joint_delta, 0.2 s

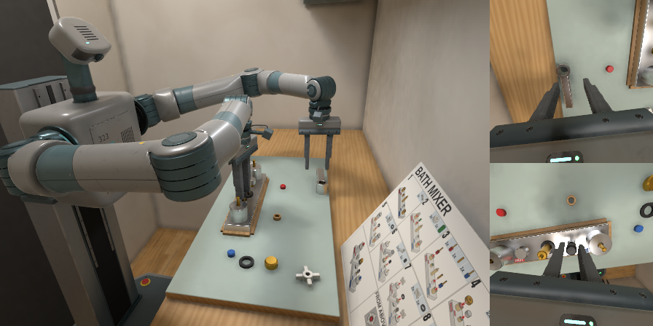R joints 98 11 -88 108 -82 91 -68, 492 48 100, 0 0 -100, -26 -97 0, 30. L joints 100 34 -95 79 98 -92 -39, 704 240 113, 0 0 -100, -100 -10 0, 55. Torso joints 599. Base. Camera 713 -698 556, -25 87 -42, 97 25 -5

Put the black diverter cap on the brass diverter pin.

R500500500501501500501508
